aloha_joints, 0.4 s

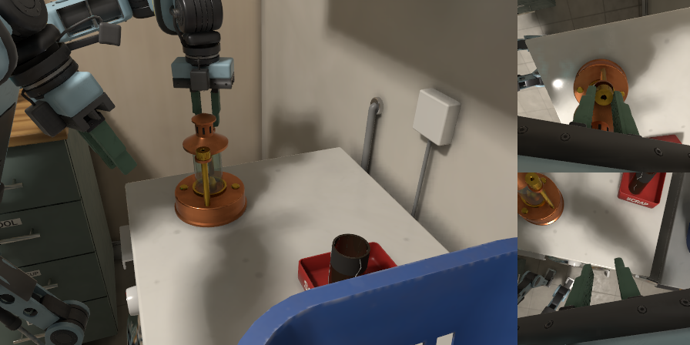R joints 152 54 -96 136 -82 84 40, 397 -189 260, 41 7 -91, 62 -75 22, 31. L joints 130 31 -95 100 -78 90 151, 493 120 173, 1 -1 -100, 99 -14 1, 24. Torso joints 416. Base. Camera 553 -681 537, 5 85 -52, 100 -6 -1
[2.268, 0.540, -1.649, 1.747, -1.354, 1.574, 2.629, 0.22, 2.649, 0.944, -1.671, 2.374, -1.426, 1.457, 0.700, 0.29, 0.416, 0.000, 0.000, 0.000]

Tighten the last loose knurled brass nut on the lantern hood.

[2.222, 0.542, -1.590, 1.745, -1.379, 1.618, 1.692, 0.11, 2.650, 0.943, -1.671, 2.375, -1.426, 1.458, 0.701, 0.29, 0.416, 0.000, 0.000, 0.000]
